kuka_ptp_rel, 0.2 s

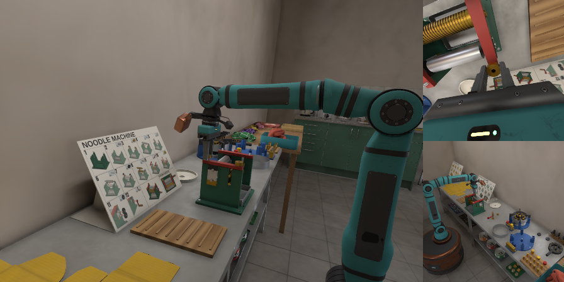R joints 10 -4 100 0 84 -3, 606 -91 199, 0 0 -100, 11 99 0, 27. Base. Camera 333 782 455, 28 -94 -21, -95 -30 8

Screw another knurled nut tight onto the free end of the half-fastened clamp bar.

PTP_REL {A1 -0.05, A2 -0.04, A3 0.04, A4 -0.08, A5 -0.08, A6 24.01}
GRIP(0.0)
